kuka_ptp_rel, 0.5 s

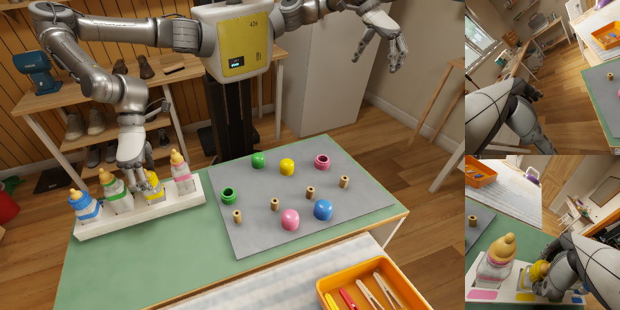R joints 106 107 -117 113 -113 52 -114, 510 -507 957, -1 1 -100, 88 -48 -1, 39, tips 14 23 134, 26 77 135, 7 79 135, -11 45 62. L joints 79 77 -57 143 71 -98 98, 530 241 1097, 0 0 -100, -96 -29 0, 104, tips 9 10 133, 25 -112 135, 7 -113 135, -11 -113 131. Torso joints 666. Base. Camera 1024 -445 1413, -70 26 -66, 42 90 -9

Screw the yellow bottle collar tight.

R: PTP_REL {A1 2.54, A2 -17.36, A3 -3.97, A4 -8.16, A5 9.09, A6 30.23, A7 53.13}
R: GRIP(24.0)
R: SET_ring({ring_x 0.0, ring_y 0.8, ring_z -0.9})
L: PTP_REL {A1 0.13, A2 0.06, A3 0.10, A4 0.15, A5 0.18, A6 -0.10, A7 0.10}
